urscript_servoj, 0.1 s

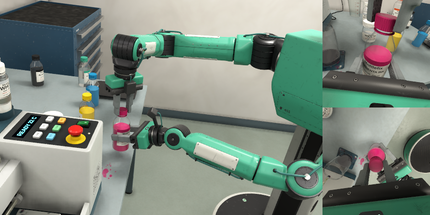R joints 77 58 -67 93 -97 102 129, 612 -409 184, 0 0 -100, -99 11 0, 33. L joints 53 -18 -73 57 -151 18 17, 614 -415 92, 43 -87 -26, -90 -44 0, 55. Torso joints 543. Camera 1129 266 650, -64 -62 -46, -73 67 11
servoj([1.3412, 1.0201, -1.1645, 1.6175, -1.6902, 1.7874, 2.2451]) # right
rq_move(179) # right
servoj([0.9323, -0.3167, -1.2668, 1.0025, -2.6428, 0.3152, 0.2981]) # left
rq_move(128) # left
set_torso([0.543])

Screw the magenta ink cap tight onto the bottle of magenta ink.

servoj([1.3411, 1.0223, -1.1636, 1.6194, -1.6908, 1.7878, 2.2556]) # right
rq_move(255) # right
servoj([0.9097, -0.3213, -1.2374, 1.0073, -2.6832, 0.3240, 0.3092]) # left
rq_move(35) # left
